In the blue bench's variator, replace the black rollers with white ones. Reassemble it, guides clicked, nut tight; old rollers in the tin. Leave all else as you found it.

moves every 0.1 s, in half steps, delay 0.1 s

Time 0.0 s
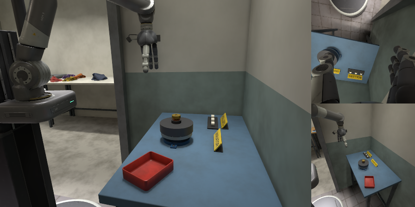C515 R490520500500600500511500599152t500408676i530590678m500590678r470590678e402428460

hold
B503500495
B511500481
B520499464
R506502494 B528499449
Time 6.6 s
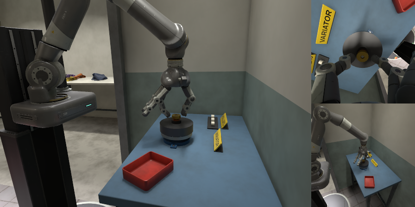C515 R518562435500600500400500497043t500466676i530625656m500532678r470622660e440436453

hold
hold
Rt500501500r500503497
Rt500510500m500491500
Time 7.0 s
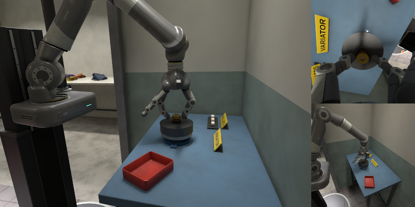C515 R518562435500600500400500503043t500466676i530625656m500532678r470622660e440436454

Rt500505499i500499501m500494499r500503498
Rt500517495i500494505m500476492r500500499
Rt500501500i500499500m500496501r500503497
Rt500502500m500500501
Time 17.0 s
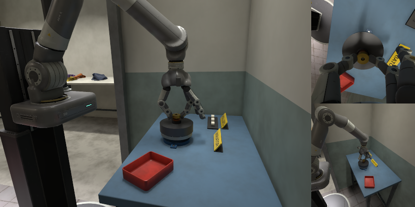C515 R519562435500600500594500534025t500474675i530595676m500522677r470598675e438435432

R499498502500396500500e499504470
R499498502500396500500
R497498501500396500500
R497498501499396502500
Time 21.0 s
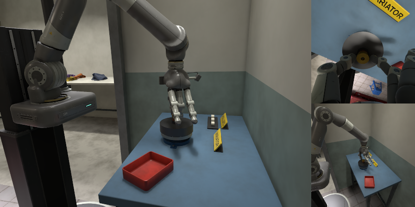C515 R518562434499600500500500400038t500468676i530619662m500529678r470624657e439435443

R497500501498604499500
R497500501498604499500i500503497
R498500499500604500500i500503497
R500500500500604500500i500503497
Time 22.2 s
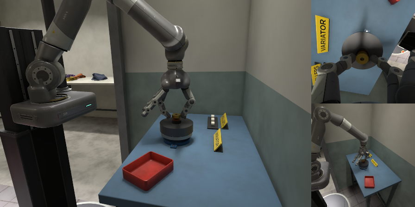C515 R518562435500600500400500504038t500468676i530623658m500529678r470624657e439436453

R500500500500494500500
R500500500500492500500t500501500
R500500500500494500500m500495500
R497500501500474500500t500508498i500498502m500492498r500499501
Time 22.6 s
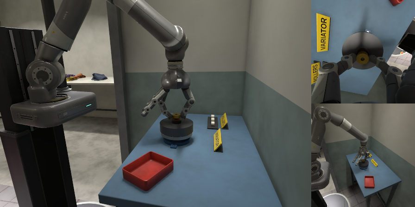C515 R518562435500600500400500497031t500470676i530625657m500524678r470624657e439436453

R498500499500434500500t500516495i500494505m500482493r500496504
R501498498500406500500t500522492i500493506m500473488r500492507
R501498498500396500500i500492506m500475489r500491507
R501498498500394500500t500521493i500492506m500474489r500492506
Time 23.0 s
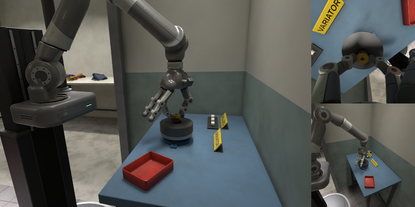C515 R518562435500600500427500432026t500473676i530617663m500522677r470616664e439435449

R501498498500394500500t500520493i500492506r500492506
R501498498500396500500i500492505r500492505
R501498498502396501500i500492505r500492505
R503498499502396501500i500492505r500493504
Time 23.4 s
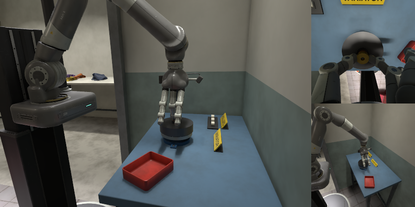C515 R518562434500600500499500400025t500473676i530607669m500522677r470607670e439435443

R502498501500394500500i500492505r500493504
R502498501500394500500i500492505r500493504
R502498501502396501500i500492504m500473489r500494503
R502498501502396501500
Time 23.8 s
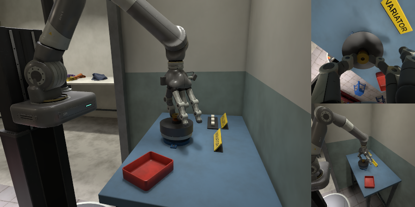C515 R518562434500600500572500430025t500474676i530598675m500522677r470599674e439435439

R501498503500396500500r500497501
R501498503500396500500i500497501r500497501
R501498503502394501500r500496501
R501498503502394501500
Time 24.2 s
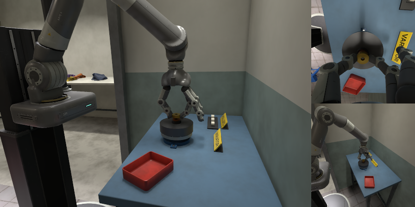C515 R519562435500600500600500504025t500473676i530595676m500522677r470595676e438435434

R499498504502396501500
R499498504500396500500
R499498504500394500500
R499498504499394502500
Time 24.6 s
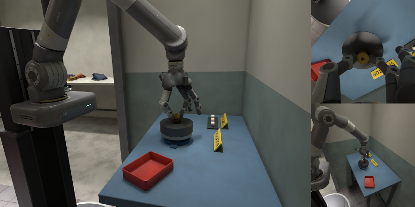C515 R519562435500600500565500576025t500473676i530594676m500522677r470594676e438435429

R497498503499396502500
R497498503500396500500
R497498501500394500500
R497498501499394502500
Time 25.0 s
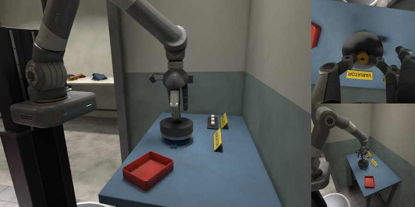C515 R519562435500600500490500600025t500473676i530594676m500522677r470594676e438436423

R497498501499396502500
R497498501500404500500
R497498501500440500500
R497498501500480500500
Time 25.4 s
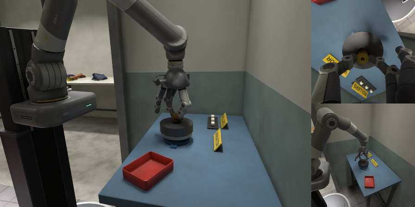C515 R518562435500600500439500579025t500473676i530594676m500522677r470594676e438438419

hold
hold
R498498499500504500500t500510497m500486495
R498498499500506500500t500501500m500499500
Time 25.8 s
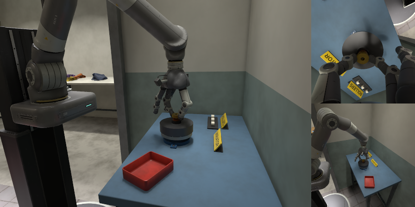C515 R518562435500600500438500579026t500473676i530594676m500522677r470594676e438438419

R498498499500508500500t500498500m500501500
R498498499500516500500t500497500m500502500
R500500500500550500500t500497500m500503500
R500500500500586500500i500502499m500504500r500502499
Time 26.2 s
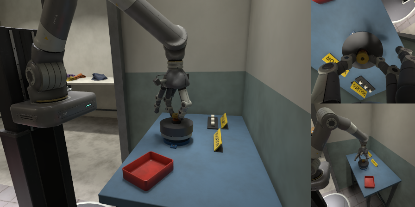C515 R518562435500600500463500593033t500469676i530594676m500526678r470594676e438437420

R501500503500602500500t500498499
R502500501500604500500
R501498498500606500500t500500499i500513493r500513494
R500498500500606500500i500517491m500501500r500520489
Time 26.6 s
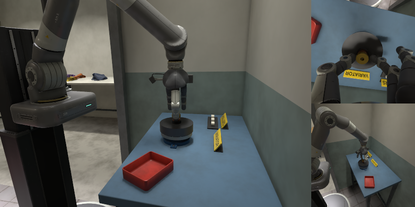C515 R518561435500600500542500591037t500468675i530602673m500528678r470602673e438436426

R500500500500604500500i500517490r500517490
R501500498500604500500i500515490r500516489
R501500498500604500500i500513490r500512491
R500500500500604500500
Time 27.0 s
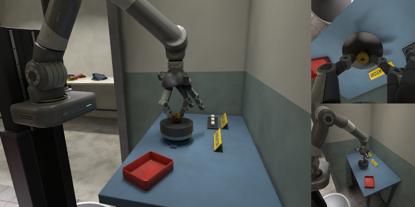C515 R519562435500600500595500532037t500468675i530621660m500529678r470622660e438435431

R500500500500604500500i500506495r500504496
R501500498500604500500
R501500498500604500500
R500500500500604500500
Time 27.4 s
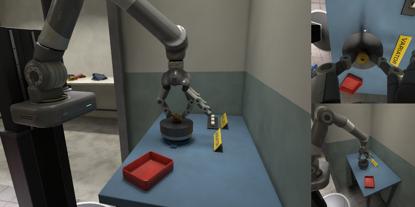C515 R519562435500600500593500462037t500468675i530625657m500529678r470624657e439435436

R498500499500606500500e499498515
R498498499500606500500
R499498497500604500500
R500500500500604500500
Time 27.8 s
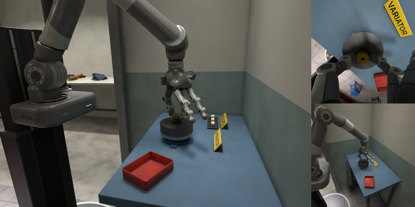C515 R518561434500600500527500404037t500468675i530625657m500529678r470624657e439434440

R499500502500604500500
R498500499500604500500
R498500499498604499500
R497500501498604499500
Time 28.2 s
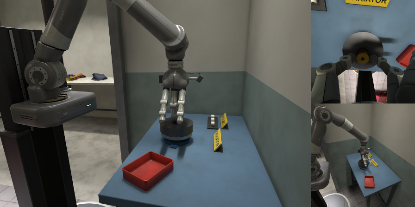C515 R518561435500600500449500414037t500468675i530625657m500529678r470625657e439434445

R499500502500604500500
R500500500500604500500
R500500500500604500500
R499500502500604500500
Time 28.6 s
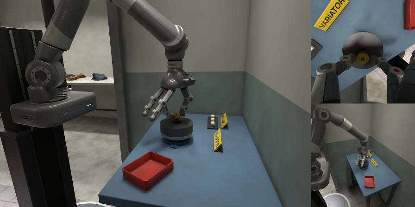C515 R518561435500600500405500468037t500468675i530625657m500529678r470625657e439435451

R497500501500578500500
R498500499500534500500
hold
R500500500
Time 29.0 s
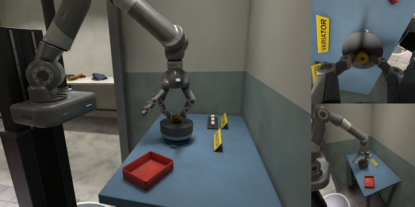C515 R518562435500600500400500504037t500468675i530625657m500529678r470625657e439435453

hold
R500500500500496500500t500504500m500495500
R500500500500494500500
R500500500500494500500
R500500500500494500500t500499500m500495500
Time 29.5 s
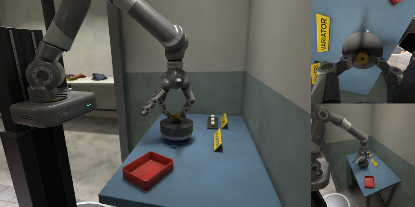C515 R518562435500600500400500500030t500471675i530625657m500525678r470625657e439435453

R500500500500466500500t500503499i500498501m500494498r500499501
R501498498500426500500t500510497i500495504m500483494r500495504
R501498498500402500500t500518494i500493506m500474489r500493506
R501498498500396500500t500518494i500492506m500474489r500492506
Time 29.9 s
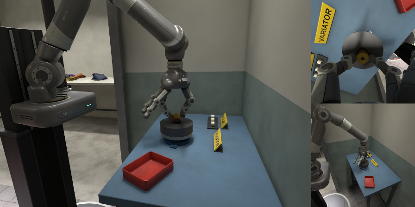C515 R518562435500600500411500454027t500473675i530621660m500522677r470621660e439435450

R503498499500394500500t500518494i500492506m500473488r500492506
R503498499500394500500t500518494i500492506r500492506
R503498499500396500500i500492505r500492505
R503498499500396500500i500492505m500472488r500492505
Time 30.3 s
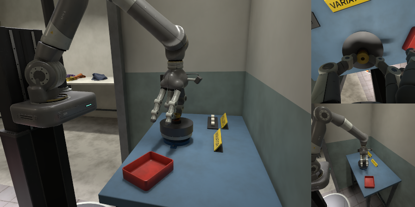C515 R518562435500600500473499404026t500473675i530611667m500522677r470611667e439435445

R503498499502394501500i500492505r500492505
R504498501502394501500i500492505r500492505
R504498501500396500500i500492505r500492504
R504498501501396498500i500492504r500492504
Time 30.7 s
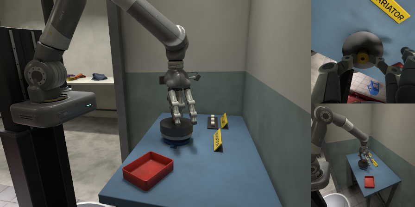C515 R518562434500600499551500414026t500473675i530602673m500522677r470602672e439435440

R503498503503396499500r500493504
R503498503502396501500
R503498503500394500500i500497501
R503498505500394500500
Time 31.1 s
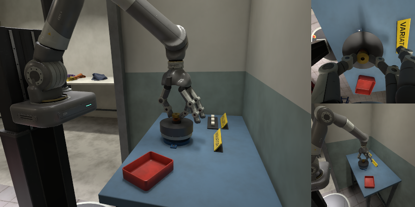C515 R519562434500600500595500468026t500473675i530596676m500522677r470596676e438435435

R501498504500396500500
R501498504500396500500
R501498504502394501500
R499498504502394501500
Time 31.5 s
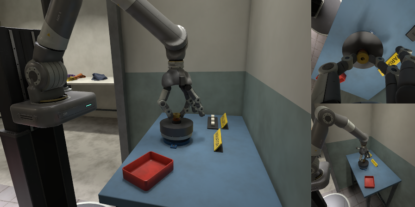C515 R519561435500600500583500556026t500473675i530594676m500522677r470595676e438435430

R499498504500396500500e499504470
R499498504500396500500
R499498504500396500500
R497498503500394500500
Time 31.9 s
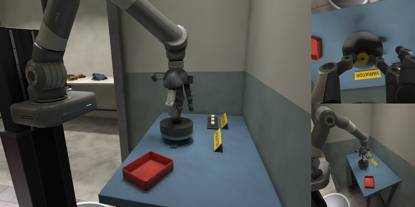C515 R519561435500600500527500596026t500473675i530594676m500522677r470595676e438436424

R497498501500394500500
R497498501499396502500
R497498501499410502500
R498498499500448500500
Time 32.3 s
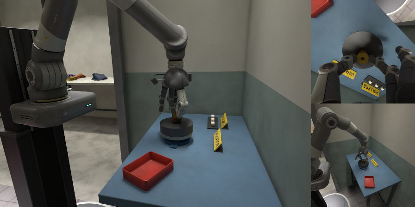C515 R518561435500600499450500586026t500473675i530594676m500522677r470595676e438438418

hold
hold
R500498500500504500500t500517494m500476490
R500498500500506500500t500508498m500489497
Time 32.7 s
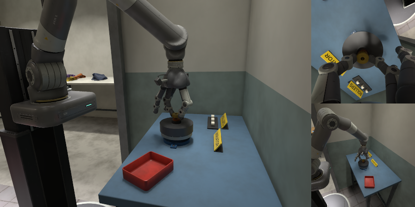C515 R518561435500600500438500579026t500473675i530594676m500522677r470595676e438438418

R500498500500508500500t500499500m500501500
R500498500500514500500t500498500m500501500
R500500500500548500500t500497500m500502500
R500500500500586500500t500497500m500502500
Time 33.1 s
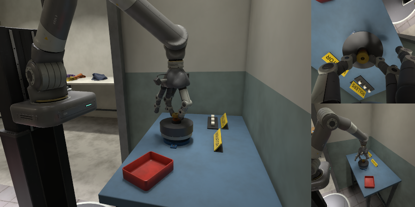C515 R518561435500600500447500585030t500471675i530594676m500524678r470595676e438437419

R500500500500604500500
R500500500500606500500m500501499
R500498500500606500500
R500498500500604500500t500501500i500511494m500503500r500511494
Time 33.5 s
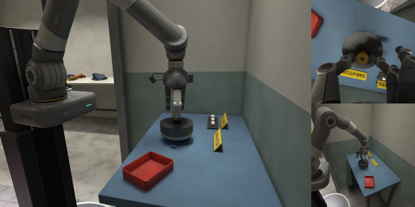C515 R519561435500600500523500597034t500469676i530594676m500526678r470595676e438436425

R501498498500604500500i500517491r500517491
R503500499500606500500i500517491r500521487
R502500501500606500500i500513492
R500498500500604500500t500499500i500512492m500501500r500510492
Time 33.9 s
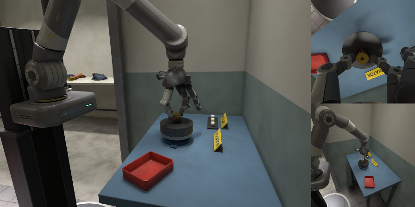C515 R519561435500600500591500541036t500469676i530612667m500528678r470615665e438435430

R499498497500604500500r500506495
R499498497500604500500
R500500500500604500500i500502498r500502498
R500500500498604499500i500502498r500503498
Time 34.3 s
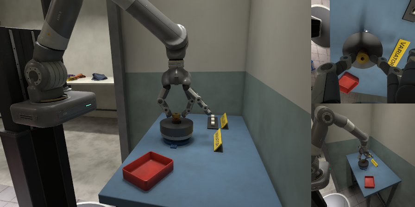C515 R519561435500600500593500463037t500468676i530621661m500529678r470620660e438434435

R498500499498604499500i500503497r500503497
R498498499500604500500i500503497r500503498
R499498497500604500500i500503498
R501500498500604500500r500504496
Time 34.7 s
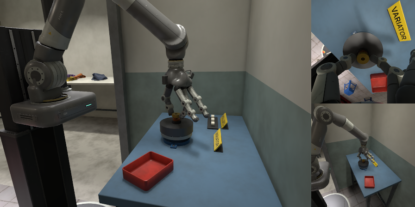C515 R519561435500600500546500411037t500468676i530623658m500529678r470622660e438434440

R499500502500606500500r500502498
R497500501500606500500r500502498
R498498499500604500500r500503497
R498498499500604500500
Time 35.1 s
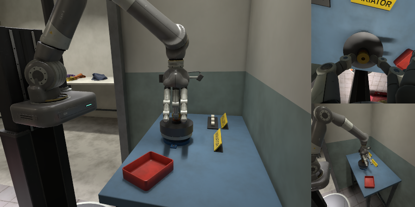C515 R518560435500600500457500410037t500468676i530625657m500529678r470622659e439434445

R500500500498604499500
R499500502498604499500
R499500502500604500500
R498500499500604500500
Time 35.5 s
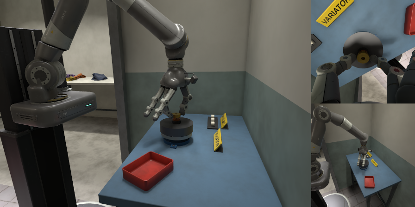C515 R518560435500600500405500468037t500468676i530625657m500529678r470622659e439435451

R500500500500576500500e500502513
R499500502500532500500
hold
R500500500500500500500
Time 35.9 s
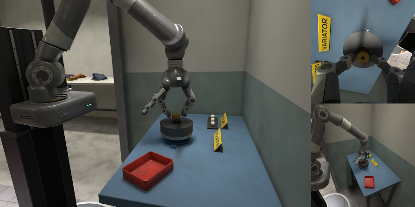C515 R518560435500600500400500503037t500468676i530625657m500529678r470622659e439435453

R500500500
Rr500502498
R500498500500498500500t500505500m500496500
R500498500500494500500
R500500500500492500500m500496500r500503497
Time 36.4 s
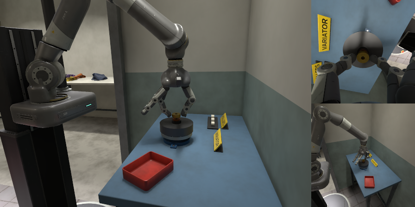C515 R518560435500600500400500500032t500471676i530625657m500526678r470621660e439435453

R500500500500492500500t500499500m500496500
R498500499500468500500t500501500m500499500
R499500497500426500500t500508497i500497503m500488496r500502499
R501500496500402500500t500515495i500493506m500479492r500498502
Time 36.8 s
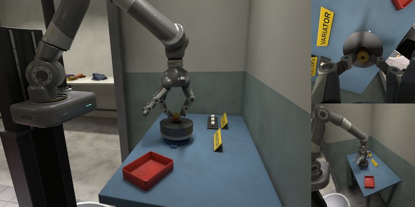C515 R518560435500600500404500471030t500471676i530624657m500525678r470621660e438435451

R501500498500396500500t500520493i500493506m500472488r500494505
R500500500500396500500i500492506m500474489r500492506
R501498498500396500500i500492506m500473489r500492506
R503498499500394500500i500492506r500493505
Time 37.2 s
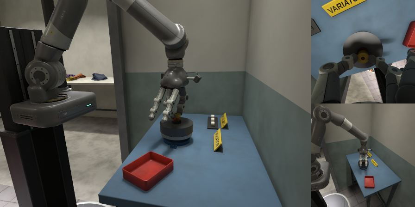C515 R518560435500600500463500407026t500474675i530614666m500523677r470613667e438434445

R503498499500394500500i500492505r500492505
R503498499502396501500i500492505r500492505
R503498499502396501500i500492505r500493504
R502498501500394500500i500492505r500494504
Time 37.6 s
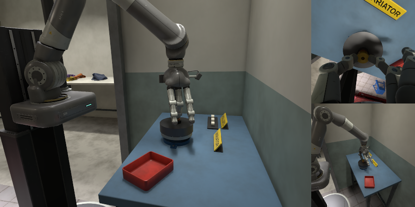C515 R518560435500600500543500410026t500474675i530605672m500523677r470604672e438434440

R502498501500394500500r500494503
R502500501500396500500
R502500501500396500500r500499500
R502498501502394501500r500498501
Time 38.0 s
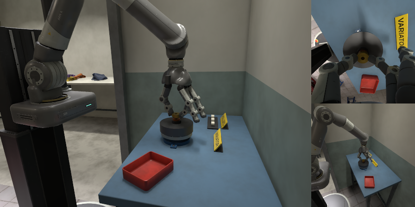C515 R519560435500600499591500459026t500474675i530600675m500523677r470599674e438434436

R502498501502396501500r500497501
R501500503500396500500
R501500503500394500500
R501500503502394501500r500498501
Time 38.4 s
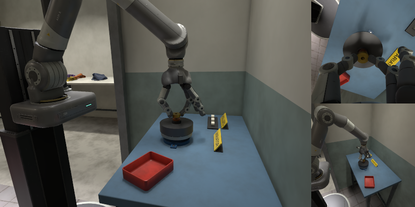C515 R519560435500600500588500548026t500474675i530600675m500522677r470596676e438435431

R501500503502396501500
R501498503500396500500
R499498502500396500500
R499500502500394500500
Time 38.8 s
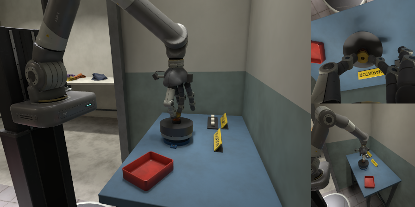C515 R519560435500600500536500593026t500474675i530600675m500522677r470595676e437435426

R499500502500394500500
R497500501500396500500
R498500499502396501500
R498500499502408501500
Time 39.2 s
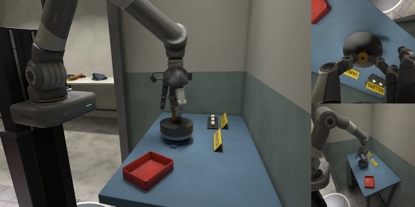C515 R518560435500600500457500590026t500474675i530600675m500522677r470595676e437437421

R500494500500450500500
R499490502500486500500
R499488502
R500490500
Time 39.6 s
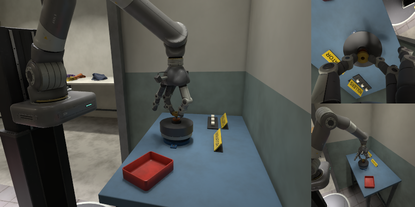C515 R518558435500600500438500578026t500474675i530600675m500523677r470595676e436437419

hold
R500498500
hold
hold
R510488508500508500500
